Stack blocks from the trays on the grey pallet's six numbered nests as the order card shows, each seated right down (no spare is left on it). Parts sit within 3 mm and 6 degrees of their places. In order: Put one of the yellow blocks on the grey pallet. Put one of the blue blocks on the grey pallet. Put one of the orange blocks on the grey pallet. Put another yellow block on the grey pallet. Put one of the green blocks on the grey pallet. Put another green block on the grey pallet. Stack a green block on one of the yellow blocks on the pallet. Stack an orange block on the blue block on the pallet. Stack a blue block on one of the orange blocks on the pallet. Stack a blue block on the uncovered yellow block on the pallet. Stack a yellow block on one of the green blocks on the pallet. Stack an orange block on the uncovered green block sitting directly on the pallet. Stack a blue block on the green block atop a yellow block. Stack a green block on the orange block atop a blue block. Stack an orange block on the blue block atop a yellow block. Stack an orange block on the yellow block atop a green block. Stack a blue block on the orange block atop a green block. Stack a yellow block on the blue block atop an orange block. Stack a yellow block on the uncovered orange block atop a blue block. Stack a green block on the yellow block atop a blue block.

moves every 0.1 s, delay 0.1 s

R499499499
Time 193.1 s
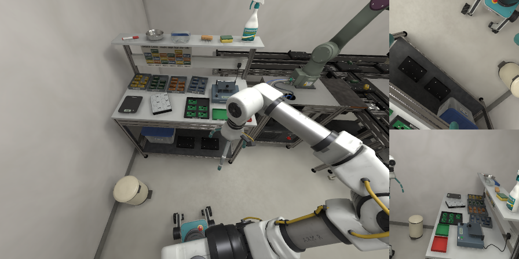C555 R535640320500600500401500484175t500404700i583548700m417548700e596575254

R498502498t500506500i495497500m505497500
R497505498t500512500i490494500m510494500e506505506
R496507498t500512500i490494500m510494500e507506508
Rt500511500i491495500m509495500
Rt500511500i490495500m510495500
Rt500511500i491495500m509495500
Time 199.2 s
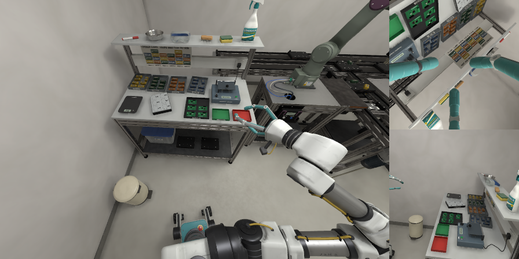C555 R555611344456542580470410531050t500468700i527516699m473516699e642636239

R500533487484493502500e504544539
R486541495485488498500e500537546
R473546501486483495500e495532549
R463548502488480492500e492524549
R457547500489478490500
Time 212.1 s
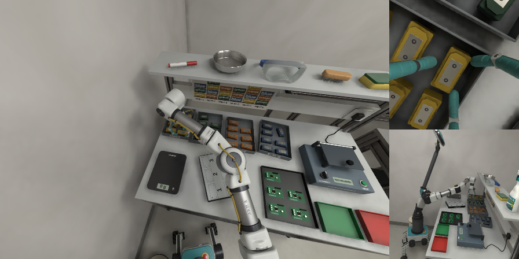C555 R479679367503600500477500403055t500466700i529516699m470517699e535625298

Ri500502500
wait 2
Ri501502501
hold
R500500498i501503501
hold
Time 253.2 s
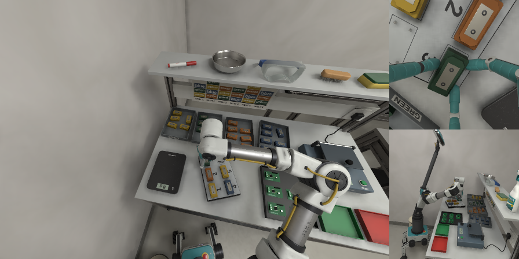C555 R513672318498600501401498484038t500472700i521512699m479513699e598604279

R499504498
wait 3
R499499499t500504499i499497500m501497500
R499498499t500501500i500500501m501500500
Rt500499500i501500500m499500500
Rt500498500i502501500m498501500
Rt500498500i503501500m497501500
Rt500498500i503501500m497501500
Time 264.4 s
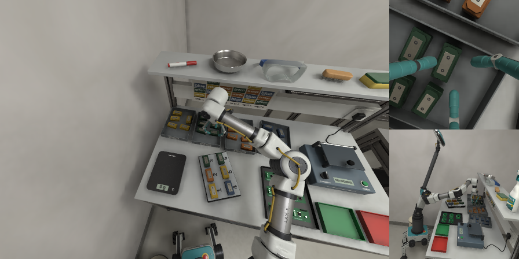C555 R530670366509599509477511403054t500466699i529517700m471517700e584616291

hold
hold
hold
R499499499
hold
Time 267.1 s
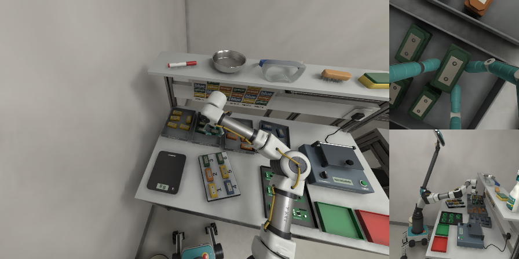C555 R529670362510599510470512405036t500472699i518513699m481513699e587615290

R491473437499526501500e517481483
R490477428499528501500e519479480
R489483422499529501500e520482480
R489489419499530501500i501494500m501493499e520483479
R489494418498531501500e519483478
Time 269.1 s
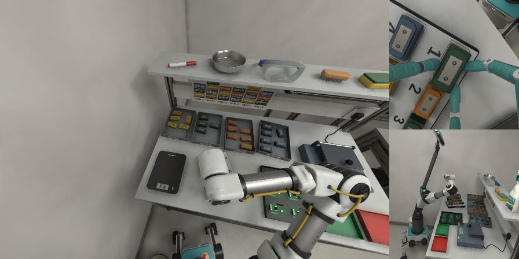C555 R519665281509599495402508483036t500472699i518512699m481513699e603600272

R499499500499500501500
R500500502497502502500
R500502503495503503500
R500504502
R500505501
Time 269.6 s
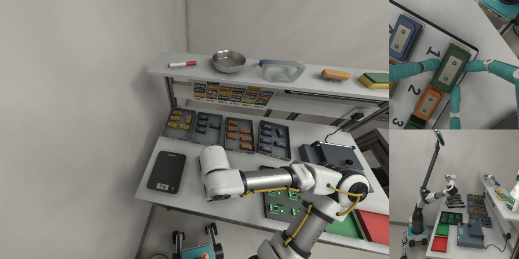C555 R519666281506599490401505485036t500472699i518512699m481513699e604602273

R499505499
R499505499
hold
hold
hold
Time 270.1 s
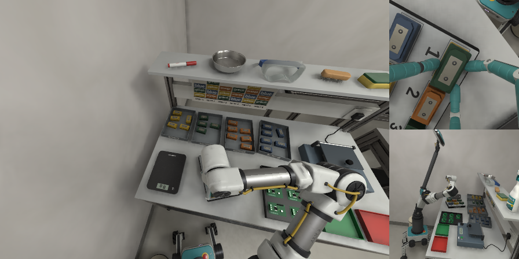C555 R519668282506599490401505485036t500472699i518512699m481513699e604603273

Rt500506499i501497499m500496499
R499499499t500501500i500499500m500499500
Rt500499500i501500500m499500500
Rt500499500i502501500m498501500
Rt500498500
Rt500498500i503501500m497501500
Rt500494500i508504501m493503501
Rt500496500i508504501m493503501
Rt500499500i506503500
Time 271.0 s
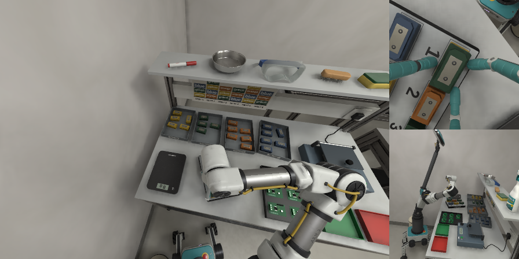C555 R519668281506599490401505485052t500465700i526516700m473517699e604603273

R499497498i503501500m497500500
R499490498
R500482499
R505474504500497500500
R512471512500492500500e506500495
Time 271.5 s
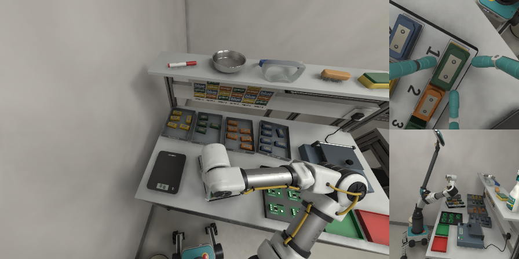C555 R520664282506599490401504484055t500466700i529517700m471517700e604602273

R526477526500484501500e515511496
R539486540501477501500e523523498
R552497552501472501500e529533499
R559505559501469501500e530536498
R562509563501467501500e529532494
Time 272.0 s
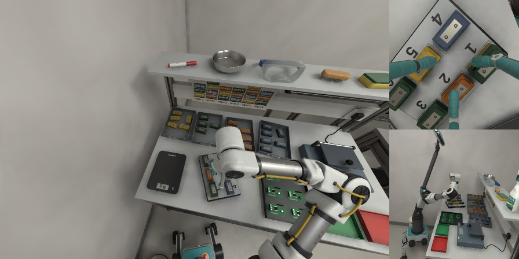C555 R535659298506599492410502456055t500466700i529517700m471517700e612610271

R563512563501466501500e525523490
R564513564501465501500e521520491
R564514564501465501500e517520494
R564514564501465501500e513514494
R562515562501466501500e509516499
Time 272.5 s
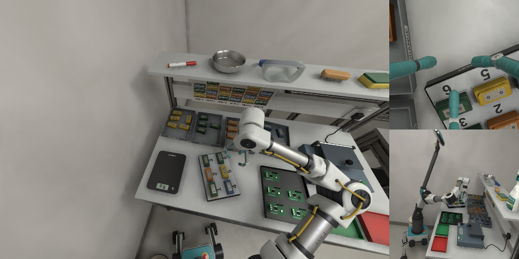C555 R560664324506600494440499420055t500466700i529517700m471517700e620618268

R556516556502469500500e506514501
R547518547502473500500
R534518534502480500500
R521516521501486500500
R510511510501492499500
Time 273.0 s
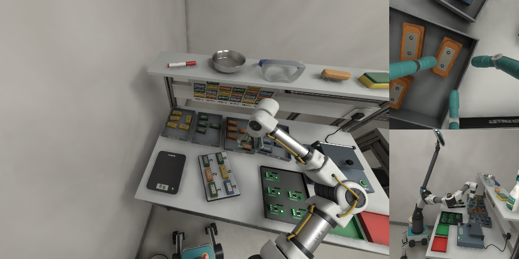C555 R577671341506600497470499405055t500466700i529517700m471517700e622623269

R504505504
hold
hold
hold
R498505497500499500500
R497512495
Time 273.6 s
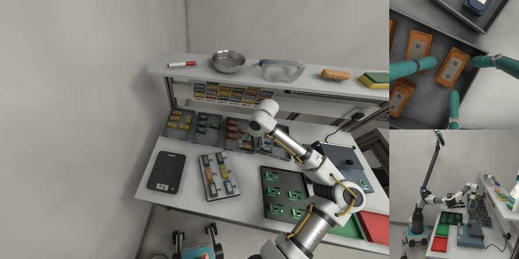C555 R578673343507600498474500404055t500466700i529517700m471517700e622624269

R497517495
R497518496501499500500
R498512498
R498507498
hold
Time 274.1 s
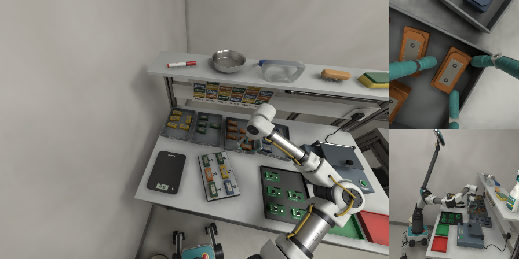C555 R578679342507600499475500403055t500466700i529516700m471517700e624627268

hold
hold
hold
Rt500506500i495498500m505497500
Rt500510500m509495500
Rt500505500i495498500m504498500
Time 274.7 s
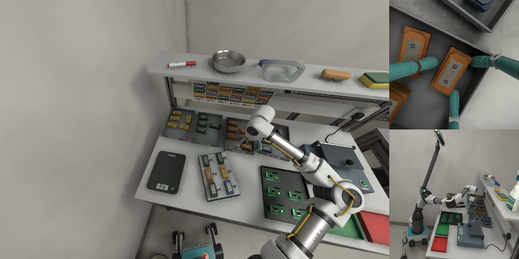C555 R578680342507600499475500403045t500471700i526515700m475514700e624627268

Rt500500499i495497500
Rt500502499i498498499m502498499
R499497499t500507499i494496498m508495498
R499493499t500509499i494496498m509494498
R499486499i494495498m507495498
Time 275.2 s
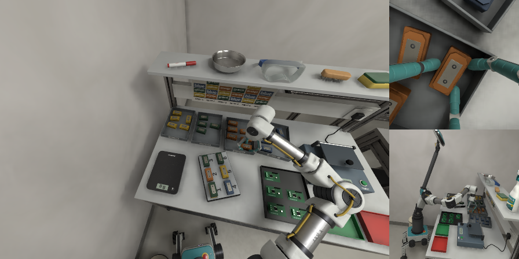C555 R578679342507600499475501403038t500473699i521515699m481513699e624627268

R497476495500504500500i495494498m502496499e496490500
R493466489500511500500i496493498e495486499
R484464476500519500500i499494499m499495500e497485496
R473468460500526500500e501484490
R463476445500531500500
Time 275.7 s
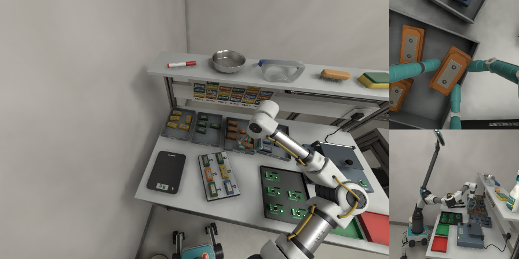C555 R574669336506600498459501409036t500472700i519513698m481513699e623622267

R457481433500535500500
R453484427499538500500t500508498i500494500
R451486424499539500500e502483486
R450487423499540500500e500480486
R449488423499540500500e497476486
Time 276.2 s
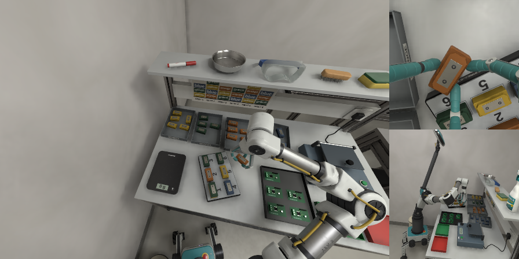C555 R556662309505600496420502439037t500472700i520513699m482513699e624615261

R452492427499538501500m498495500e496481490
R458498435498534501500e496490497
R468505449498527501500e497501504
R479511467498518501500e500509507
R487511482499511501500e503511506
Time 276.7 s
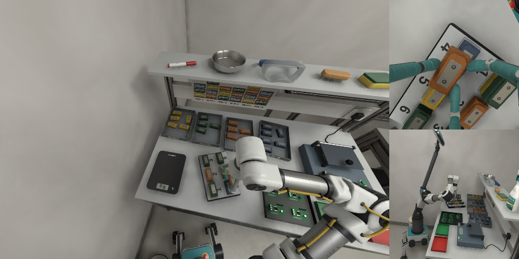C555 R541662286503600494402502478037t500472700i520513699m481512699e623610260

R494508491
hold
hold
hold
hold
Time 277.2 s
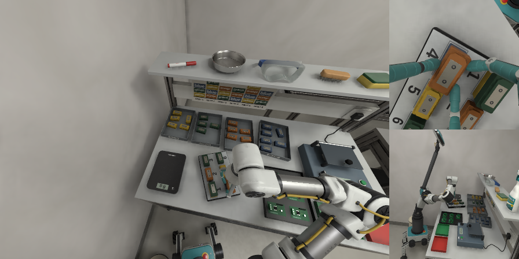C555 R540665284502600493401501483037t500472700i520513699m481512699e623612261

hold
R498501499501498500500
R498504499502496500500
R498506499
R499506498
R499506499
R499506499
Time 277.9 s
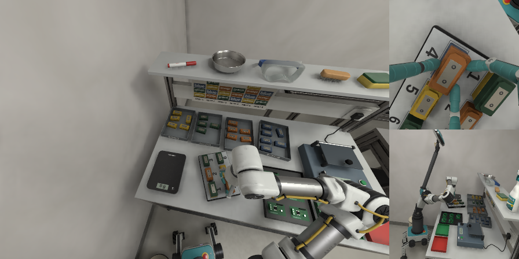C555 R540667284502600495402501480037t500472700i520513699m481512699e623613261

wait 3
Rt500506498i500495499m499496499
R499498498t500502500i500498500m500499500
Rt500499500i501500500m499500500
Rt500499500i501501500m498501500
R499499499t500499500i502501500
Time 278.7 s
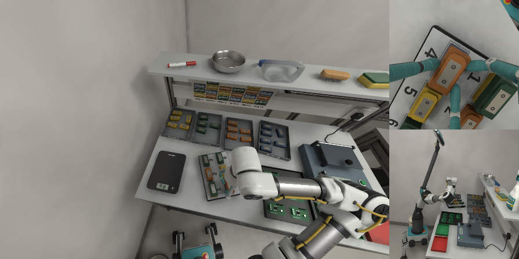C555 R539668284502600495402501480038t500470700i520514699m481513699e623613261

Rt500498500i503501500m497501500
Rt500495500i506503500m493503500
Rt500495500i507503501m492503501
Rt500498500
R499497499
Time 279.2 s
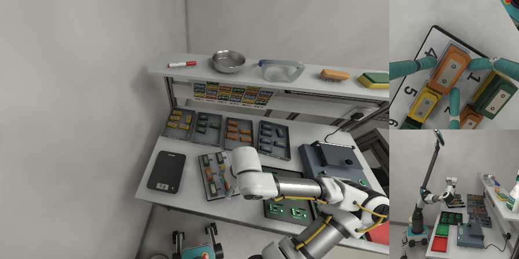C555 R539668284502600495402501480053t500465700i527517699m473516699e623613261

R499491499t500501500i501500500
R500483499
R504475502500497499500
R511471508500494499500m499500500
R524475519501487500500e508507494
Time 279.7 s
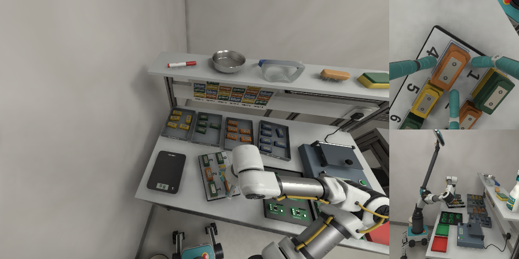C555 R540663285502600495402501478054t500466700i529517700m471517700e623612261

R538484530501482500500e516519492
R552495540501477500500e521530492
R560503547501474500500e523535491
R564508550501472500500e521534491
R565510551502471500500
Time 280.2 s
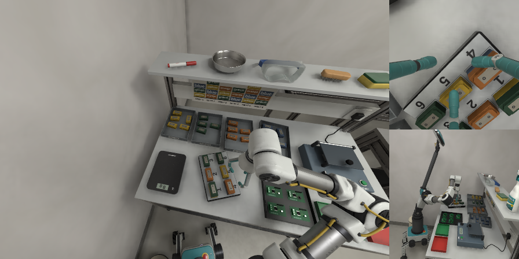C555 R557659298502600496412500453055t500466700i529517700m471517700e630621257

R566511551502471500500
R566512551502471500500e512523493
R566512551502471500500i501500500
R566511551502471500500
R565511551502471500500
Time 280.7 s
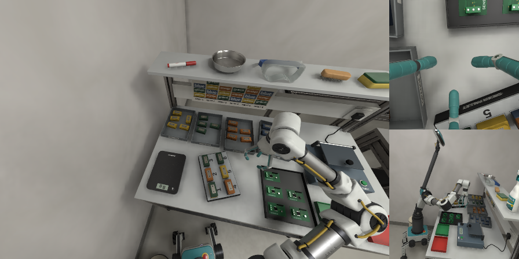C555 R583664319501600498437499422055t500466700i529517700m471517700e634630255

R562512549502472500500
R554514543502475500500e498507506
R544516535502479500500
R530515524502484499500
R518514514501489499500
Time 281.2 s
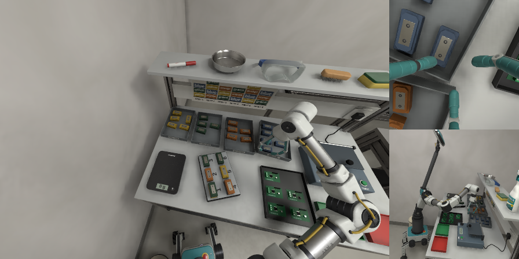C555 R605670337500600499467499406055t500466700i530517700m471517700e633633257

R508509507
hold
hold
hold
R499499498
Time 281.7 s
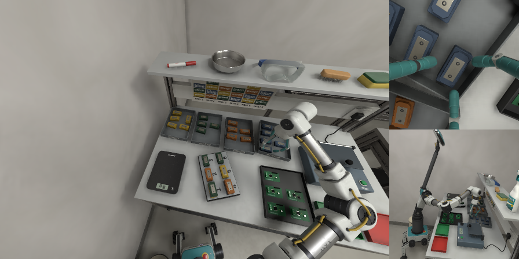C555 R608673340500600500474500404055t500466700i530517700m471517700e633634258

R497501495501500500500
R496504492
R496507492
R497510495
R498514497
R499515498
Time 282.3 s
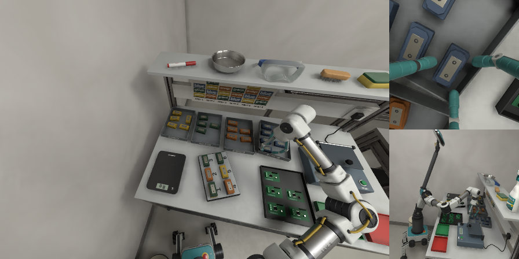C555 R608676338500600501474501404055t500466700i530517700m471516699e635636256

R499512498m500502500
hold
hold
Rm499503501
hold
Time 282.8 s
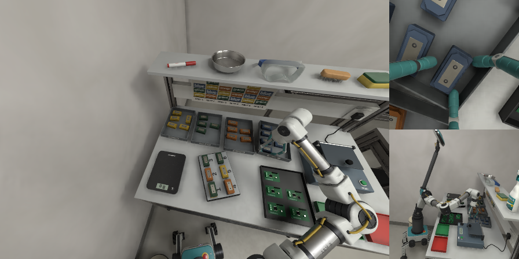C555 R608680338500600500474500404054t500466700i530517700m472516699e636637255

hold
Rm498503500
Rt500501500i499499500m500502500
Rt500505500i495497500m504498500
Rt500505500i491495500
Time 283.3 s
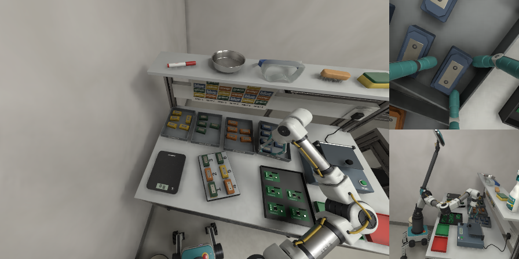C555 R607680338500600500474500404052t500468700i528516700m472516700e636638255

Rt500505500i495497500m504497500
Rt500505500i496497500m504497500
Rt500502499i498498499m502499499
Rt500506498i492495498m507496498
Ri491495497m507495498
R499498499t500507499i493494498
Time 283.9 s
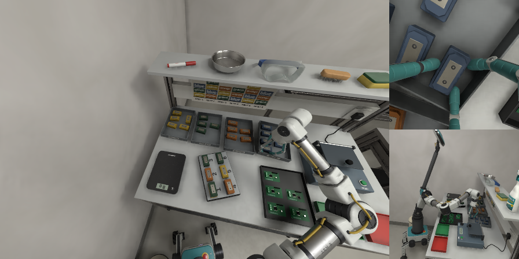C555 R607680338500600500474500404039t500472699i520514699m479513699e636638255

Ri495493498m502497499
R499497499i498493499m500497500
R499492499i500493499
R499485499
R494475497501503500500t500507498m499496499
